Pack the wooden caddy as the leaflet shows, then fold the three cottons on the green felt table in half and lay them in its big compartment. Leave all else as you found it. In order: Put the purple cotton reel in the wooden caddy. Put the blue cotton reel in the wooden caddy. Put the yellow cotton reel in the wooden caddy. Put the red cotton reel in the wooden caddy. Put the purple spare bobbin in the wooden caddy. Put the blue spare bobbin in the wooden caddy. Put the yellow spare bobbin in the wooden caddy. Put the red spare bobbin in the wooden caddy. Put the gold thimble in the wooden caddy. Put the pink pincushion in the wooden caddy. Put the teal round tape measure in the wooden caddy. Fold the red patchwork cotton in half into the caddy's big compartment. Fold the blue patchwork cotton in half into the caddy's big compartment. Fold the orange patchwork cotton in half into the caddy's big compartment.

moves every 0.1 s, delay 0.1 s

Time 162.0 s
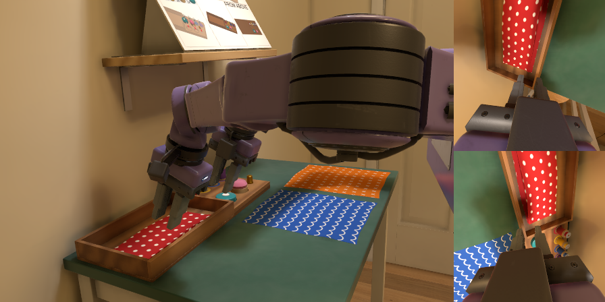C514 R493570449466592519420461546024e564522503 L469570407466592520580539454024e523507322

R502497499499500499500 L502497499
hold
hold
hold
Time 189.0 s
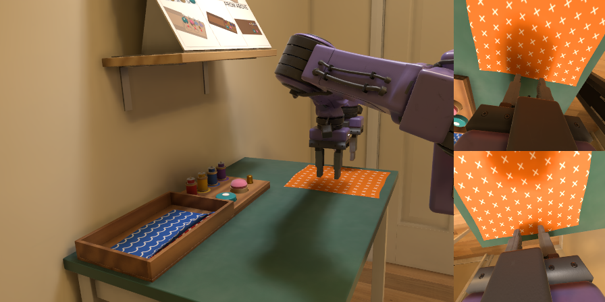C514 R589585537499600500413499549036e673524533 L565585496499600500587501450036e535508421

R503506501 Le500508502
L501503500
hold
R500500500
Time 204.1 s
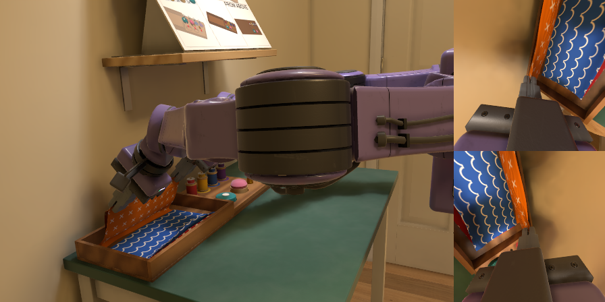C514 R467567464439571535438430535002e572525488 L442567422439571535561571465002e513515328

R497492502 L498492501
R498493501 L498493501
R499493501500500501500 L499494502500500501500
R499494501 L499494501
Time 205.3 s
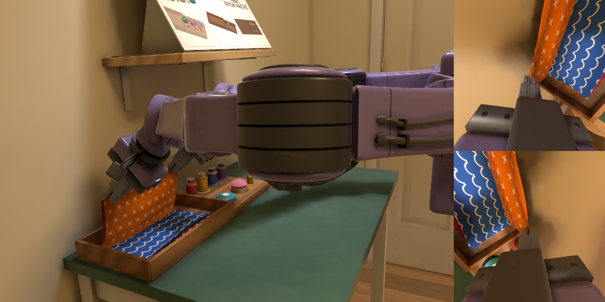C514 R465563465438570535439428534002e572524487 L441563423438569536560572466002e513515328

L501500500
R501501500 L502500499
R502502499 L503501498
R504503498500500499500 L504503498499500499500
R505504497 L505505497
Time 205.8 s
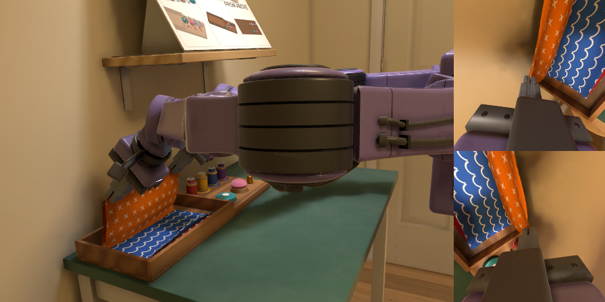C514 R466564464438570535439429534002e572524488 L442564423438570536561572466002e513515328

R506506496499500498500 L506506496499500498500
R507507496498500498500 L507507495499500498500
R508508495498500497500 L507508496498500497500
R508509495498500497500 L508509496498500497500
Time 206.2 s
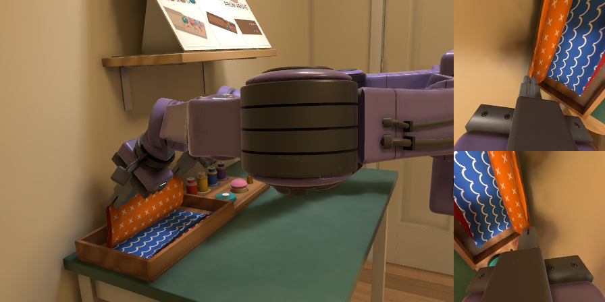C514 R468566463440572534437431535002e573525489 L444566421440572535562570464002e514515327

R508510496 L507509496498500497500
R507510496499500497500 L507509496498500498500
R507509496499500497500 L507509496498500498500
R506508496498501497500 L507509496499500498500
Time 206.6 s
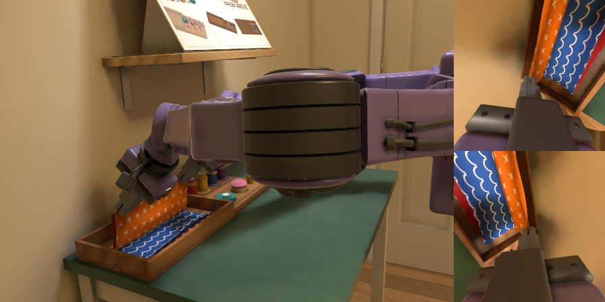C514 R471570461442575533435434536002e573525489 L447570420442575533565567463002e514516326

R506508496 L506508496499500498500
R506507497499500498500e500506501 L505507497499500498500
R505506498499500498500 L505506497499500498500
R504505498 L504505498499500498500
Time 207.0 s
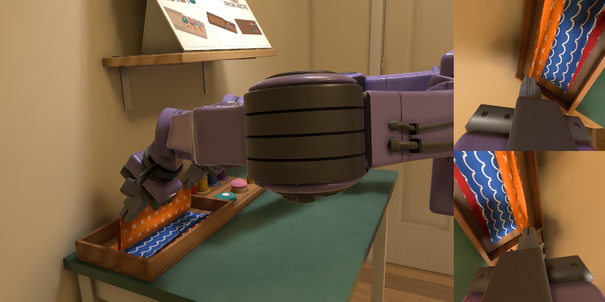C514 R473573460445577532433436538002e573527490 L449573418444576533566564462002e514517325

R503504498499500499500 L503504498
R503504498 L503503499499500499500
L502502499
hold
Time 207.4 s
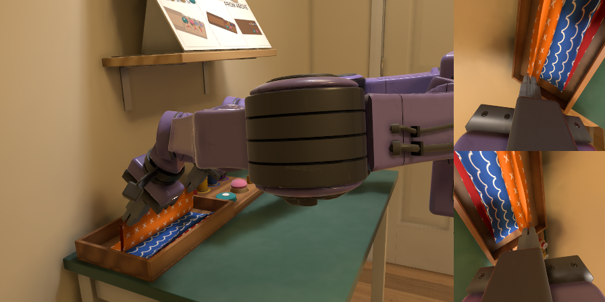C514 R474574459445577532433437538002e573528490 L450574418446578532567563461002e514517325

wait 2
R502501499499500499500 L502502499
R503503498 L504504498499500499500
R505506497499500498500 L506506497499500498500
R507508496499500498500 L507507496499500497500
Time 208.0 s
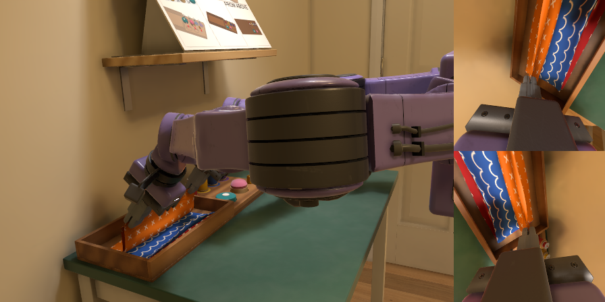C514 R475575459446578531432438539002e573528490 L451575417446578531568562461002e515517325

R509510495498500497500 L508509495498500497500
R510511494498500496500 L509511494498500497500
R510511494498500496500 L510511494497500496500
R510510494498500496500 L510511494498500496500
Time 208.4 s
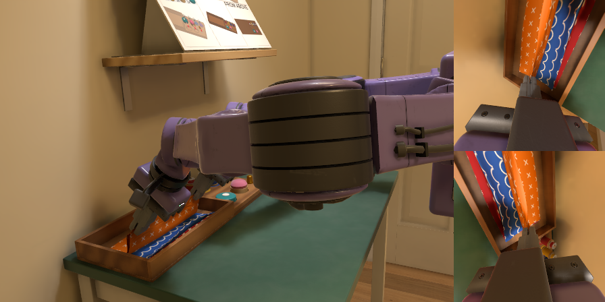C514 R478579457450581529429442540002e573529491 L454579415450581529571558460002e515518324

R509509495497500496500e502507502 L509510495498500496500
R509508495497500496500 L509509495498500496500
R508508496498500497500 L508507496498500496500
R507507496499500497500 L507507496498500497500
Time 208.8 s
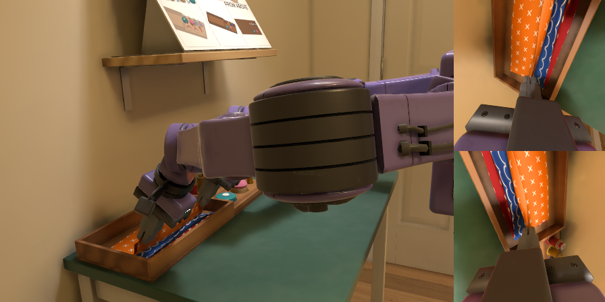C514 R482582455453584527427446542002e574531491 L458582414454584528573554458002e515518323

R505506497499500497500 L505505496498500498500
R504504497498500497500 L505505497498500498500
R504503498 L504503498
R503502499 L503502499499500498500
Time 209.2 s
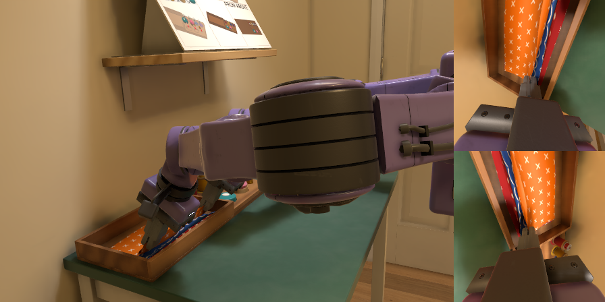C514 R483584454456586525425449543002e574531491 L459584412456586526575551457002e516518323

R502502499
L501501499
hold
hold
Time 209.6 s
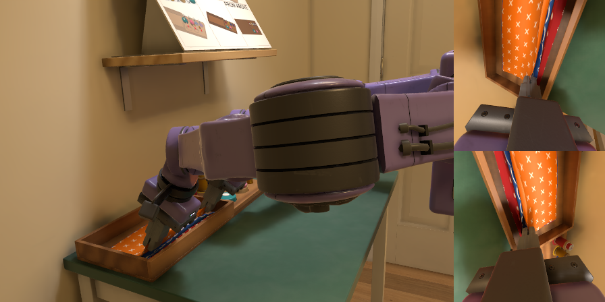C514 R484585454456586525425450543002e574532491 L460585412457587525575550457002e516518323

hold
R501500500500500500513 L500499501500500500513
hold
hold
